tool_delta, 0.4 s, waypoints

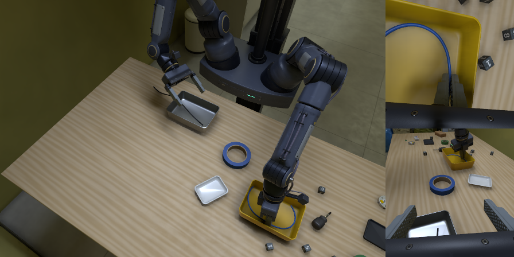R 4 789 717, 58 43 -69, -72 -13 -69, 110. L 274 937 282, 5 93 -35, -47 -29 -84, 3. Base. Camera 1763, 1 81 58, 100 -1 0

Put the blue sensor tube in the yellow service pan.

R500500500500500500500 L501499499500500501513 B500500500
